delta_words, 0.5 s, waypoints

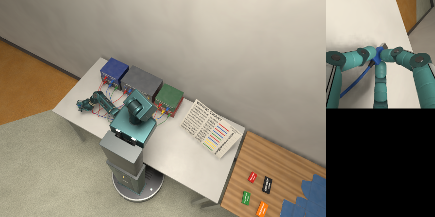R -569 1599 852, -78 57 26, 1 -42 91, 11, tips 0 -16 152, 8 4 149, -14 8 152. Base. Camera 2449, 7 88 47, 100 -8 0

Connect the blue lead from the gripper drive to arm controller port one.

R left 1 up 34 near 14 tipnear 1 cw 13 close 11t500504498i501500500m505497497 B500500500
